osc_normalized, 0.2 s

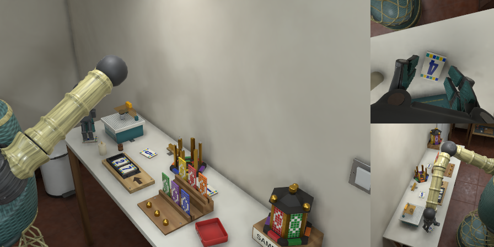R 539 315 841, 0 0 -100, 46 89 0, 70. Base. Camera 15 -1364 1789, 49 74 -47, 83 -56 -2

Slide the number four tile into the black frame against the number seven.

[0.006, 0.002, -0.074, 0.000, 0.000, 0.000, -0.26, 0.000, 0.000, 0.000]
